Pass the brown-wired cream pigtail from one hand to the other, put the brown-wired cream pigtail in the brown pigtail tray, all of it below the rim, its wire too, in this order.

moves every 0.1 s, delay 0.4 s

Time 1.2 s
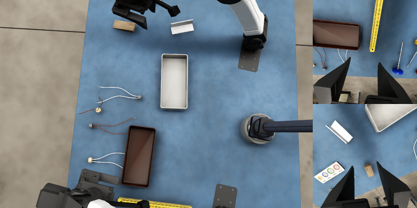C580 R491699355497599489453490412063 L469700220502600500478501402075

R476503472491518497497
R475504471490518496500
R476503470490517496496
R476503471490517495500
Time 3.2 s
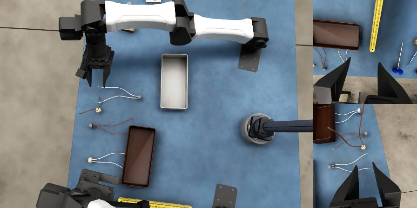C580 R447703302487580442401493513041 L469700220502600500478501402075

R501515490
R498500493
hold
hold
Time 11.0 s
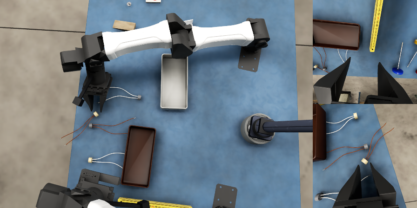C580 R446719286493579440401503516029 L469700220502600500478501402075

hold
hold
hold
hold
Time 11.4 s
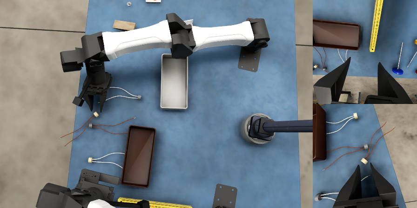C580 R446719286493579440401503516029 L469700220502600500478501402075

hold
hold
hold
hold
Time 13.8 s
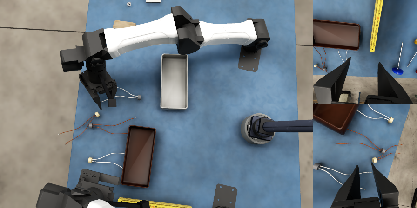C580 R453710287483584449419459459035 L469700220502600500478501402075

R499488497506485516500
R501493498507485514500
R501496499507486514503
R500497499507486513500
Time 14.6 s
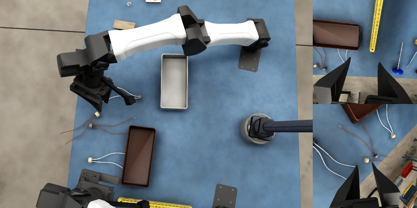C580 R455709286474585454456447427038 L469700220502600500478501402075

R499492499508485513500
R498493499508485514500
R496492499508486514500
R496492500508486514500
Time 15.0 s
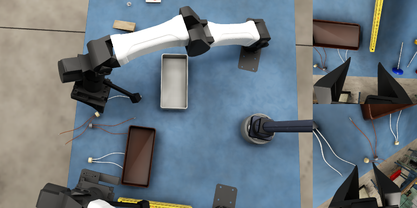C580 R455710286469585458483451414041 L469700220502600500478501402075

R495493499508485513500
R495494499509485513500
R494493498509486513500
R493494498508487513500
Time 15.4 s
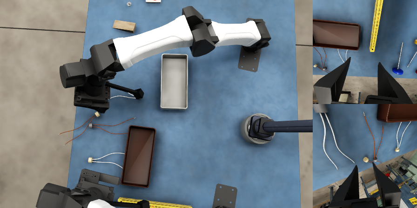C580 R455710286465585460505459409041 L469700220502600500478501402075

R494495497508487512500
R494497497507488510500
R493498497506490509500
R492500497505492508500
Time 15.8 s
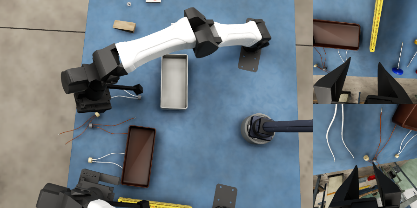C580 R453711286459583463530474408041 L469700220502600500478501402075

R492504496505493506500
R494507496503496504500
R494509496502498502500
R497509497
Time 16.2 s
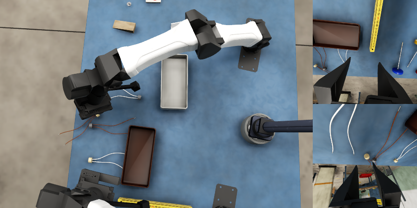C580 R450711285455582464547487412041 L469700220502600500478501402075

R499510498
hold
hold
hold
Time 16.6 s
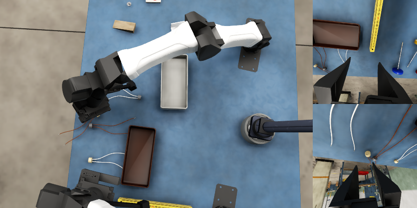C580 R448711284451580465552494415041 L469700220502600500478501402075

R501510498
R501514496
R503519494
R504521494
R504521495
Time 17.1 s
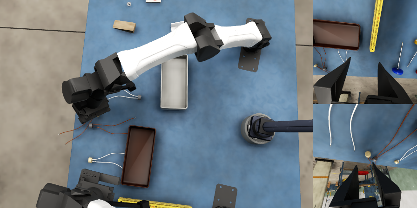C580 R448712284452580465552494415041 L469700220502600500478501402075

R504518496500501499500
R503513496
R502510496
R501505497
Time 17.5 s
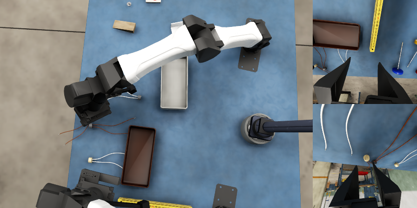C580 R448716282452580465553494415041 L469700220502600500478501402075

R501505497500500500492
R501506497
hold
hold
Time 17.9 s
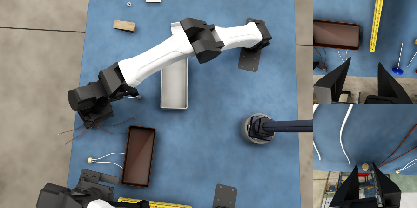C580 R449721281452581465552494415041 L469700220502600500478501402075

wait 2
R498504497499501501500
R496502496499501502500
R497502497499500502500
R498502498
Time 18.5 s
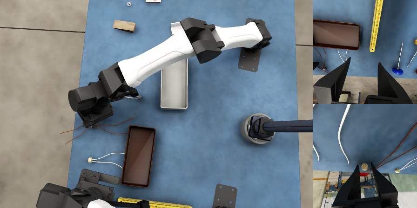C580 R449722281452580465552494415033 L469700220502600500478501402075

R499502498
R499501498500500501496
hold
hold
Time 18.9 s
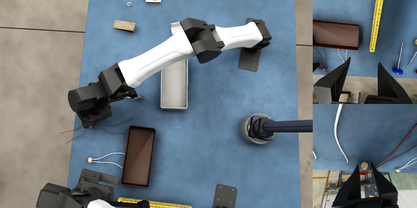C580 R448721280450579464552494415033 L469700220502600500478501402075

hold
hold
R501502499
hold
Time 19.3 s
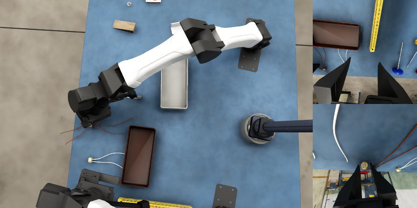C580 R447721280449578464552494415029 L469700220502600500478501402075

hold
hold
R500501498499500501500
hold
hold
hold
R499500497
R498499497499500501500
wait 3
R498499497499500501500
R497499496499500502500
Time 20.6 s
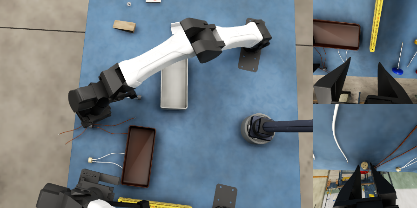C580 R447721280449578463552494415029 L469700220502600500478501402075

hold
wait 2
R500503498
R500504499500500499485
L499498502502498501500
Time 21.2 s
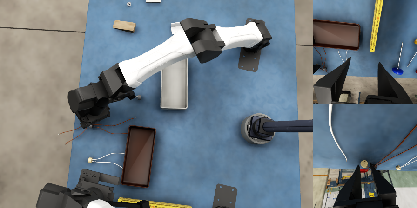C580 R446720279447576463552494415029 L469700220502600500478501402075

L497496505504496503496
R500504498500500500497 L493493510507493505500
R500503498 L490490512510490508495
R500497498 L489487515513488509500
R500489498499501499500 L489485516514488509500
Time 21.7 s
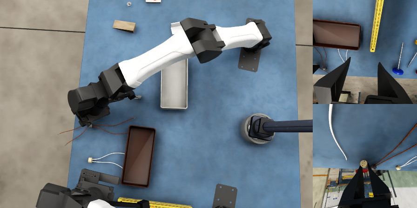C580 R446720280448577463552494415016 L469700221502600501479502402075

R499477495495502500500 L489486517515488508500
R500470492491504500500 L489487517515488508495
R504468489487506500500 L489487516515489508500
R505464488483508500500 L488485516516489508497
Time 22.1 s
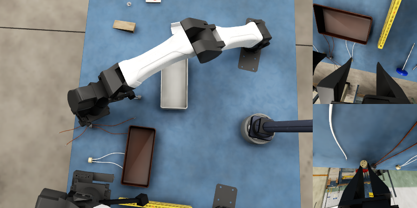C580 R446719280448577463552494415016 L465697226492599514491514401068

R506464488480508501500 L488486515516490507500
R507466487479508502500 L488487515517491507497
R509473490480508501500 L489487514517492507500
R511477493479507500500 L490487514518492507500
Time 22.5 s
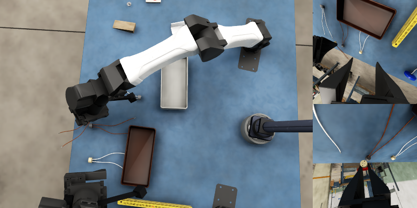C580 R447712277446573457546483413016 L460693233479593531503532405060

R514482494479506499500 L492486513518493507500
R516484494480505499500 L494486512519494506495
R516485492480504499500 L497486511519495506500
R516484492479504498500 L501488510519496506500
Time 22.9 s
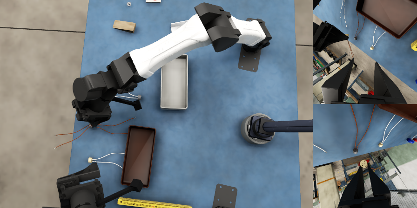C580 R450703272441560446536460416016 L455689239467582547510553416057

R516483492479503498500 L505489509519497505500
R517483493479502498500 L508491508520498505500
R518482494479501497500 L513493507520500505500
R520481494479500496500 L520495506519502505497
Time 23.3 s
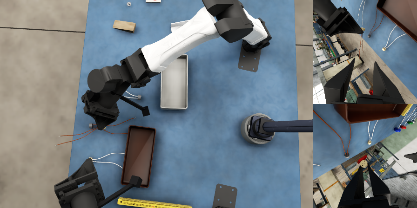C580 R456700269439547436529438427016 L453685243457565562512572432052

R521480495479499496500 L527496505519503505500
R523480496479498496500 L535498504519505505500
R525480498480496495500 L544500504518507504500
R525480500480496495500 L551502505517509504500
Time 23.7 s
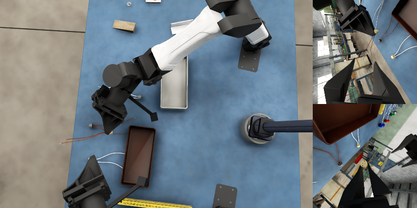C580 R462697266439534428524421443016 L455683246453547574509586450052

R527480500480495495500 L554504507515510503500
R528481500481494494500 L552506508512511503500
R528482501483493494500 L546505509509510503500
R528482502484493495500 L540505512507509502500
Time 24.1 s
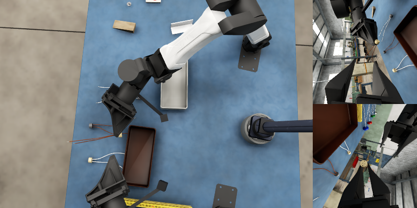C580 R471691264444516419517406470016 L470683248456522587500597475049

R526483502487494496500 L528503515505508501500
R521485502490494497500 L517502517503506501500
R516488501493495498500 L507502515
R512491500495496499500 L502503510501501499500
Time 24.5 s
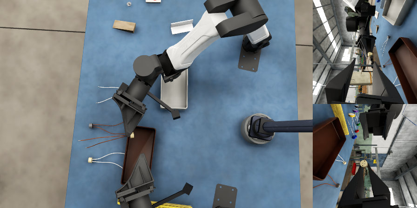C580 R481686264451501413509401494016 L488686252468507594495599491049

R508494500 L500503505
hold
hold
hold
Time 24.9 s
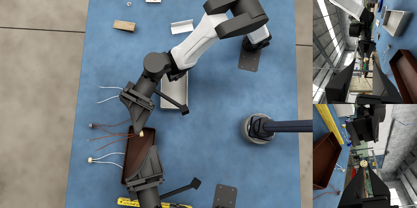C580 R487683264456493411504400506016 L493686257474503596492600495049

L498502504
L495503507500500498500
L491503511501501497500
L489501514501500498495
L489500516501500499500
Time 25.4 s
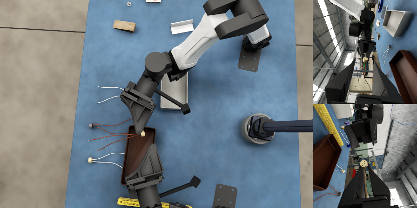C580 R488683265456492410503400507016 L493686258474503596492600495049

L492501515501500499496
L493502512
L494502509501500499500
L495500507
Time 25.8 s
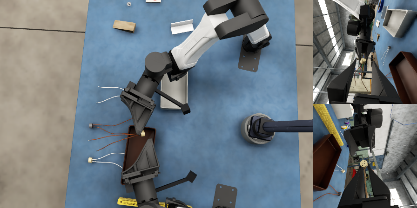C580 R488683265456492410503400507016 L491688262474503597496600496044

L496500505
L497499503
hold
hold
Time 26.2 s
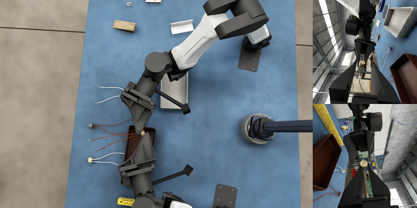C580 R488683265456492410503400507016 L489689266475503597498600496040

L498499501501500500494
hold
hold
hold
hold
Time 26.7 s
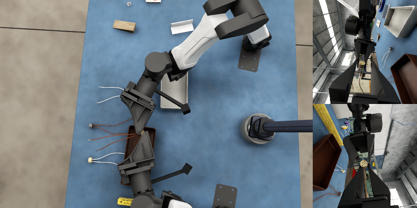C580 R488683265456492410503400507016 L488689267475503597498600497040

hold
hold
hold
L499497501
L499495501501500500500
L498494501502500500500
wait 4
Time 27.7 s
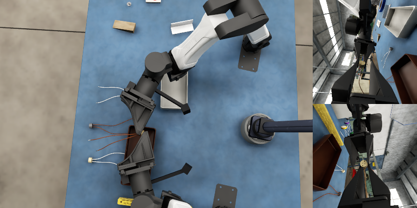C580 R488683265456492410503400507016 L488689267475502597498600497034

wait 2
L499497501501500501500
L499496501501500501489
hold
L499497501
hold
L499497501501500501490
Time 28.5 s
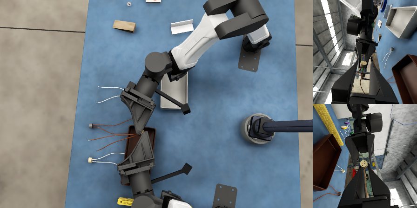C580 R488683265456492410503400507016 L488688267475501597498600499034

hold
hold
L499498501
L499498501501500500497
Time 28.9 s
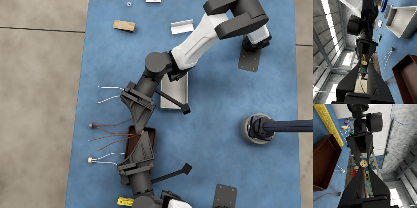C580 R488683265456492410503400507016 L488687267475501597498600499023

hold
hold
R504495499499499501509
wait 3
R504496501
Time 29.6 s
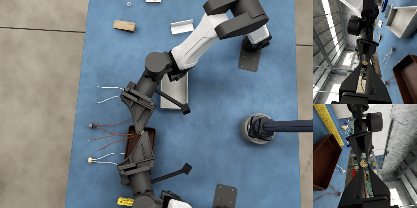C580 R488683265456492410503400507016 L488687267475500597498600499016

R506495505
R508495512499499501506 L499498500500500501500
R510495522 L498499498499499502500
R509494532499500501510 L496499496498498503500
R511494537 L493499494497497505500
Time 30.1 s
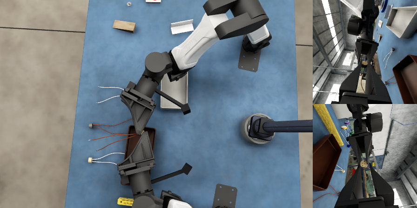C580 R488683265456492410503400507025 L488687267475500597498600499016

R513495537498500501504 L488500493495496508500
R515496537 L483502494492496510500
R515495537499499501503 L480502495489495511500
R515493535 L479503496487495512500
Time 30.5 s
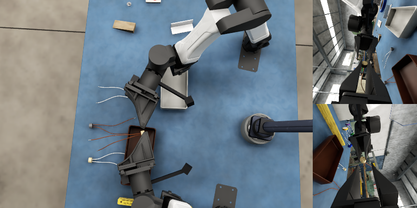C580 R491683272457492410502400507035 L488688266474502597497600498016

R514492531500500502500 L480504496485495513500
R513494525 L482504495484497513500
R510495519500500501503 L484503493484498513500
R508497514 L488502493484499513500
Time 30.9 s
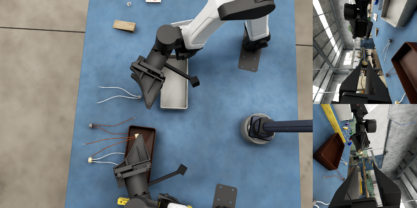C580 R496682286457491410502400509042 L483690264469509595488598487016

R506498510 L491502492483500512500
R504498506 L494501491483501511500
L496501490483502511500
L499501490483504510500
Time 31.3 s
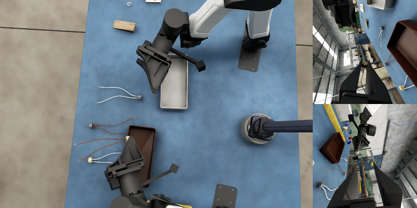C580 R500681296457491410503400508045 L477693262463523590474590466016

L501501490483505509500
L502500490482506509500
L503499489483507509500
L504499488483509508500
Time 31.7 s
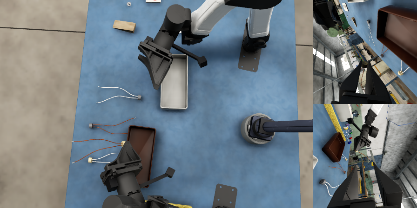C580 R501681299457491410503400508045 L475696259461536585463578450016

L504500487483509507500
L504500487483510507500
L504501487484510506500
L503501488484511505500
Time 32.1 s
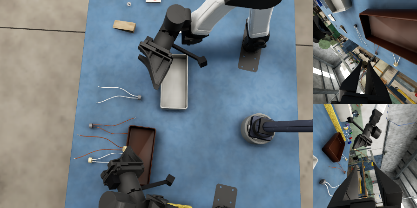C580 R501681299457491410503400508045 L476698254462553576450558435016

L503501488484512505500
L503501488484513504500
L504502487484513503500
L503502487485513502500
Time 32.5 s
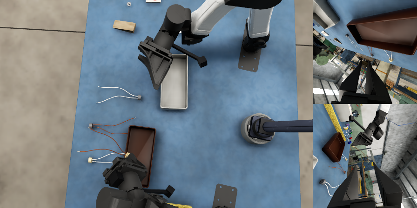C580 R501681299457491410503400508045 L478700249467566567438538432016

L502502488485513502500
L501501489486514501500
L500501490486515501500
L499502491486515501500
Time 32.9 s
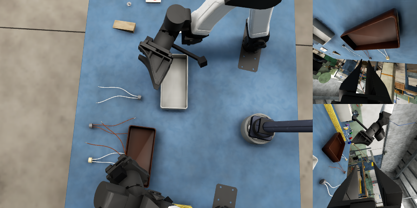C580 R501681299457491410503400508045 L480700244474578557425521437016

L499503492486515500500
L500503492487515500500
L499503492487516500500
L499503492487516499500
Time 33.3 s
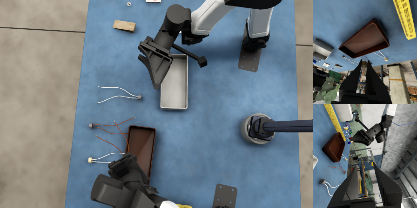C580 R501681299457491410503400508045 L481701239482587545414509449016

L498502493488517498500
L497502493488517498500
L496503494489517498500
L496505495490515498500
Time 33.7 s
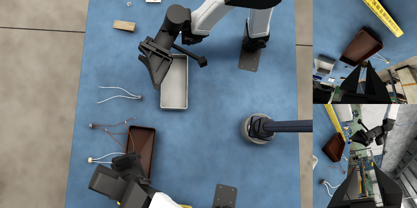C580 R501681299457491410503400508045 L482702236489594532406501467016

L497506496491514498500
L497507497492512498500
L498508497494510498500
L498509498496506499500
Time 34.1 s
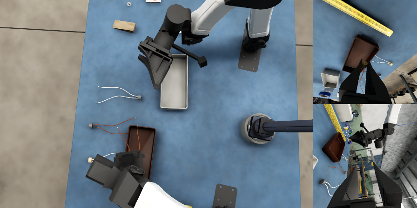C580 R501681299457491410503400508045 L481704233498598518401500488016

L499509499498504500500
hold
L502506499
hold
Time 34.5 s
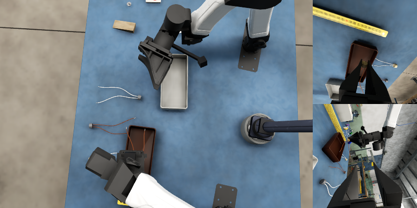C580 R501681299457491410503400508045 L480706231502600508400502504016

hold
hold
L502505499497501499500
L504508499496501499500
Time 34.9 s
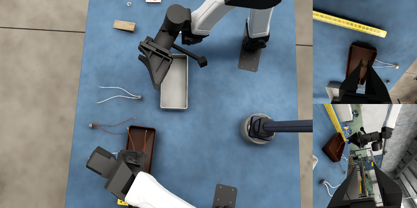C580 R501681299457491410503400508045 L480708231502600507400502507016

L505511498494501499500
L506514497492501500500
L505518498490501500500
L505521498490502500500
L504522499492502500500
L504522499494501500500
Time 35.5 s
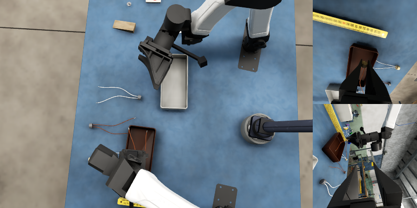C580 R501681299457491410503400508045 L481709231502600503400502507016

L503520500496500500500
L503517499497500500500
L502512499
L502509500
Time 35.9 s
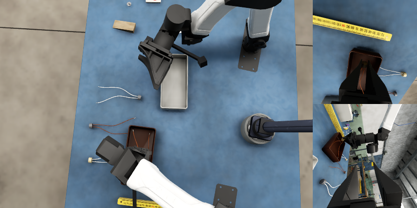C580 R501681299457491410503400508045 L482716230501600492400502510016

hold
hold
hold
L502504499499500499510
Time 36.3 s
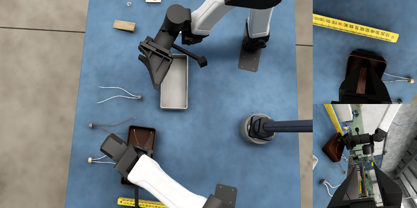C580 R501681299457491410503400508045 L482721230500599489401501510016

hold
hold
hold
hold
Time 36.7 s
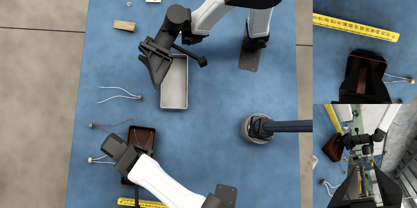C580 R501681299457491410503400508045 L482722231500599489401501510016

L502499499
L502492499
L501482500
L498470502
